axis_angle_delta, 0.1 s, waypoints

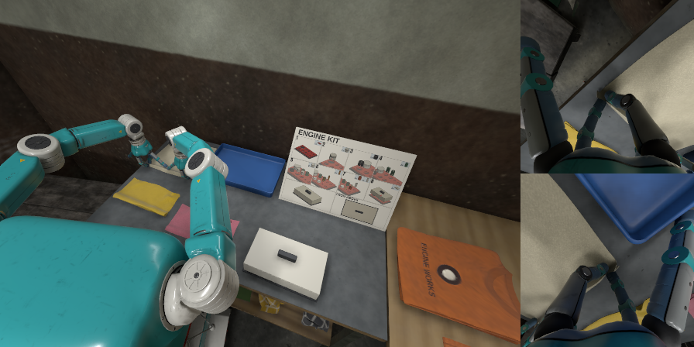R 575 -9 14, 2 0 -100, -98 18 -2, 1, tips 0 -7 124, 96 0 108, 0 7 125, -97 0 108. L 627 198 15, 4 0 -100, 98 -19 4, 3, tips 0 5 124, 96 0 108, 0 -12 125, -92 0 112. Base. Camera -98 -379 782, 69 6 -72, 11 -99 3

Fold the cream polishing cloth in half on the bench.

right position: 0.0 0.0 -0.2; rotation: 0.05 1.00 -0.03 0.8; gripper: 0.0; thumb: 0.0 0.3 -0.1; index: 0.0 0.0 0.0; middle: 0.0 -0.7 0.1; ring: -0.1 0.0 0.0
left position: -0.1 0.0 -0.2; rotation: 0.13 0.99 0.05 0.3; gripper: 0.0; thumb: 0.0 -1.1 -0.7; index: -0.4 0.0 0.3; middle: 0.0 1.9 -1.0; ring: 0.0 0.0 -0.1
base: 0.1 0.0 0.0
